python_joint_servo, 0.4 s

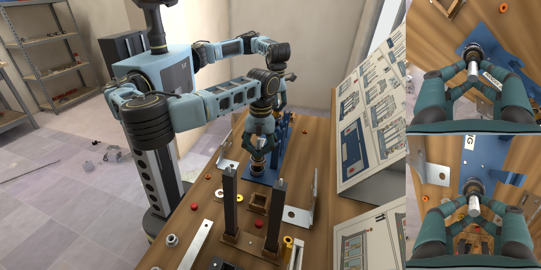R joints 100 38 -95 103 -83 89 -128, 462 -124 120, 0 0 -100, 98 21 0, 21, tips 18 -18 131, 19 20 131, -19 6 126, -19 -6 126. L joints 95 51 -89 111 -86 93 14, 444 182 121, 0 0 -100, 70 -71 0, 21, tips 19 18 130, 19 -19 131, -19 -6 126, -19 6 126. Torso joints 619. Base. Camera 584 -653 543, -43 72 -55, 89 45 -10
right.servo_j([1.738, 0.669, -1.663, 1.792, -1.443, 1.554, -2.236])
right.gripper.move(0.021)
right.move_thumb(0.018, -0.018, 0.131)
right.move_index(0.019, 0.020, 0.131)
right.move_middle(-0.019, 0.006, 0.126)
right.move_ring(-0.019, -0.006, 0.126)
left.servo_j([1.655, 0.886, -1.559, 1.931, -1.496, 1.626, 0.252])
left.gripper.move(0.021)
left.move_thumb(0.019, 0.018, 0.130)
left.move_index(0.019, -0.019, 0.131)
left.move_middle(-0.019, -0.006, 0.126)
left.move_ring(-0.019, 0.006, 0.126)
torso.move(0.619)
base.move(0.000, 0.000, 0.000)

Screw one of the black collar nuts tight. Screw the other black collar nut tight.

right.servo_j([1.792, 0.680, -1.713, 1.867, -1.409, 1.520, -1.082])
right.gripper.move(0.006)
right.move_thumb(0.019, -0.007, 0.127)
right.move_index(0.019, 0.003, 0.125)
right.move_middle(-0.019, 0.004, 0.125)
right.move_ring(-0.019, -0.003, 0.125)
left.servo_j([1.639, 0.947, -1.535, 1.966, -1.503, 1.640, -0.742])
left.gripper.move(0.006)
left.move_thumb(0.018, 0.004, 0.125)
left.move_index(0.019, 0.003, 0.122)
left.move_middle(-0.019, 0.000, 0.124)
left.move_ring(-0.019, -0.001, 0.124)
